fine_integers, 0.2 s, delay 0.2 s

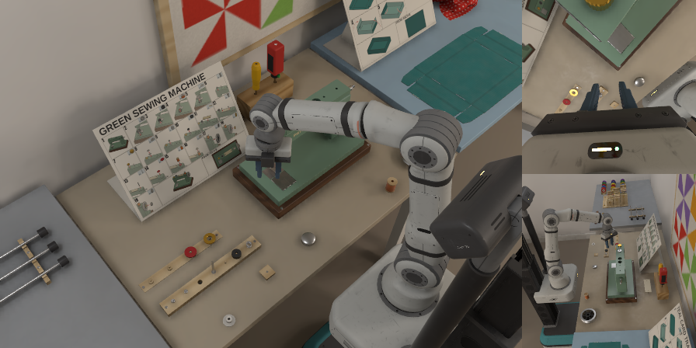R 474 136 973, -1 -1 -100, -72 -70 1, 36. Base. Camera -146 721 2079, 45 -41 -79, -67 -75 0
47410,13565,97280,28801,-12214,-112,3575,0,0,0

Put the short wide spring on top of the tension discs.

44554,19478,88520,26562,-16642,-46,3575,-3,1,-1
